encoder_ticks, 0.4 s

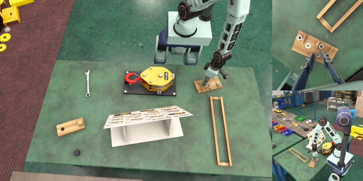R joints -29 32 1 137 -1 11 -29, 307 161 30, 0 1 -100, 86 -51 0, 31. Torso joints 432. Base. Camera 920 -227 1096, -44 -5 -90, -7 100 -2
1718,2407,2058,3608,2042,2176,1716,31,432,0,0,2048

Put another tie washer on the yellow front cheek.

1718,2412,2058,3602,2042,2183,1716,13,432,0,0,2048
